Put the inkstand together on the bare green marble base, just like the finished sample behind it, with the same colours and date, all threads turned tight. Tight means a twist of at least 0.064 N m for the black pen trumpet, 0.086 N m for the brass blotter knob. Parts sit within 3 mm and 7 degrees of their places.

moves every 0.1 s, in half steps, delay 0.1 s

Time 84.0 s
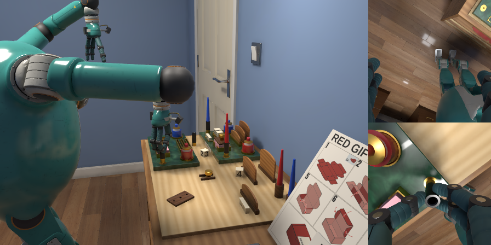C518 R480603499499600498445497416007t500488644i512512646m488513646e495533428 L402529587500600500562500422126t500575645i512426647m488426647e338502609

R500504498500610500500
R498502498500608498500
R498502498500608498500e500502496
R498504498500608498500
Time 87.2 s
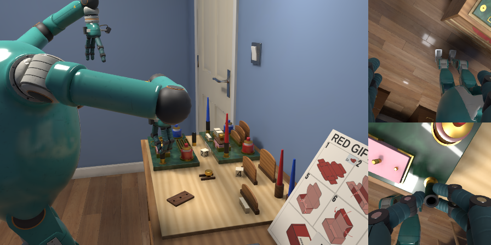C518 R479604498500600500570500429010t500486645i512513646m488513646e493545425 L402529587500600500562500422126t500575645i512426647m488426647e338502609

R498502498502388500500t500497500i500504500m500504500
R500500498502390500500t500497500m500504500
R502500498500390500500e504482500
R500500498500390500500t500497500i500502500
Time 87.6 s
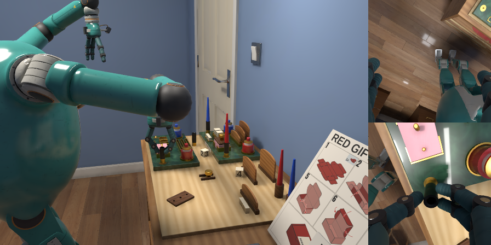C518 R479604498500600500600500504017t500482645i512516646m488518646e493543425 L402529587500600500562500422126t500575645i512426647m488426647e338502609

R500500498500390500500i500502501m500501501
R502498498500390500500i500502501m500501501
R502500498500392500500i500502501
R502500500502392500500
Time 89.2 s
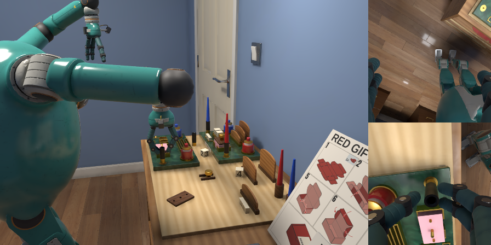C518 R480604498500600500402500480023t500479646i512519647m488519647e495534426 L402529587500600500562500422126t500575645i512426647m488426647e338502609

R498500502500390500500
R498500502500390500500
R498500500502390500500e500488502
R498500500502390500500
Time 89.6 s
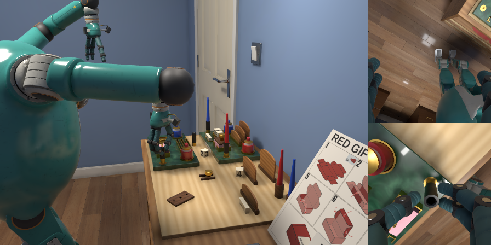C518 R480604498500600500449500414023t500479646i512519647m488519647e495533427 L402529587500600500562500422126t500575645i512426647m488426647e338502609

R500500500500398500500
R498500500500436500500
R500500500
hold
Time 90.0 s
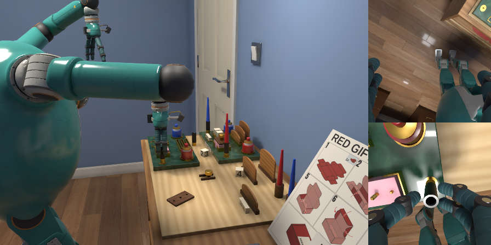C518 R479604498500600500506500400023t500479646i512519647m488519647e495532427 L402529587500600500562500422126t500575645i512426647m488426647e338502609

R500500500500500500500
Rt500505500i500496500m500496500
Rt500506500i500495500m500495500
R500500500500502500500t500506500i500495500m500495500
Rt500505500i500495500m500495500
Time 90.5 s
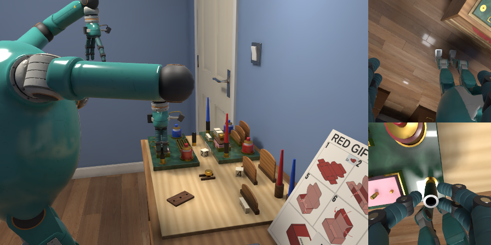C518 R480604498500600500506500400018t500482646i512517647m488517647e495532427 L402529587500600500562500422126t500575645i512426647m488426647e338502609

R500500500500510500500t500507497i500495498m500495498
R500500500500546500500t500513494i500491496m500491496
R502500500498586500500t500511495i500493497m500493497
R502500498498606500500i500493498m500493498
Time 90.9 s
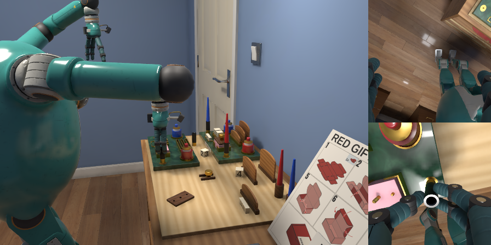C518 R480604499500600500490500400010t500486645i512513646m488513646e495532427 L402529587500600500562500422126t500575645i512426647m488426647e338502609

R502500498500610500500t500512495i500491497m500492497
R502500498500610500500t500514493i500490496m500490496e500500496
R502500498500610500500t500516493i500489496m500490496
R502500498498610500500
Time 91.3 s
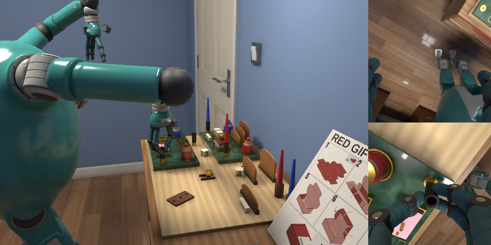C518 R480604498500600500421500438008t500487645i512512646m488512646e495533426 L402529587500600500562500422126t500575645i512426647m488426647e338502609

R500498496498610500500
R500498496500608500500t500514493
R498500498500610500500t500514494
R498500498500610500500t500513494m500491497
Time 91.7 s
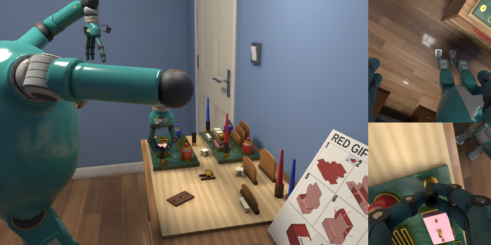C518 R480604498500600500401500516008t500487645i512512646m488512646e494535426 L402529587500600500562500422126t500575645i512426647m488426647e338502609

R498500498500610500500i500490496e500502498
R498500498500608500500
R498500500498610500500t500513495m500492497
R498498500498610502500
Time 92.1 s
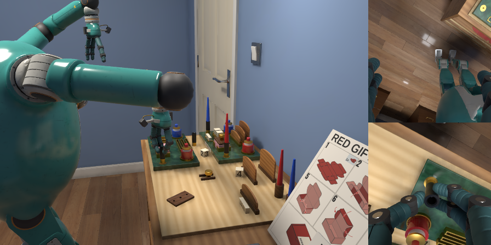C518 R480604497500600500445500583008t500487645i512512646m488512646e494536425 L402529587500600500562500422126t500575645i512426647m488426647e338502609

R498498500500610500500t500512495i500491496
R498500500500610500500
R498500502500608500500t500511495m500493497
R498500502500610500500t500510496i500492497m500494498e498504502
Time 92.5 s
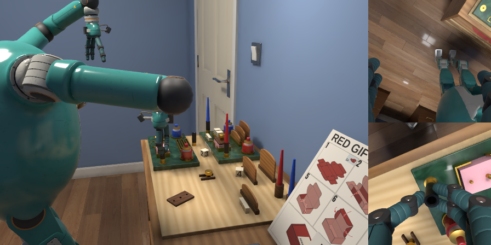C518 R480604497500600500524500597008t500487645i512512646m488512646e494539425 L402529587500600500562500422126t500575645i512426647m488426647e338502609

R498500502500610500500
R498500502500610500500i500493497
R500500502498610500500
R500500502498610500500
